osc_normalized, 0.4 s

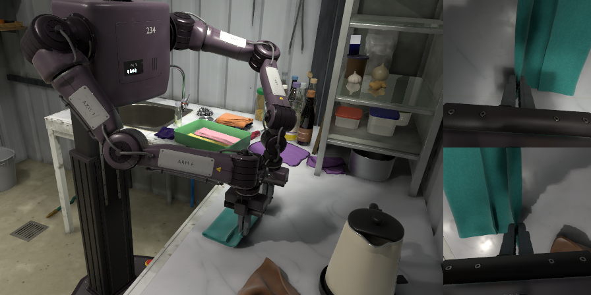R 491 34 55, 1 0 -100, 99 16 1, 4. L 467 218 54, 1 0 -100, -99 -15 -1, 4. Camera 873 -669 676, -51 75 -42, 82 58 5

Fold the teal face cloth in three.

[-0.279, -0.045, 0.086, 0.037, -0.292, -0.005, 1.00, -0.288, -0.039, 0.084, 0.047, -0.288, 0.006, 1.00]
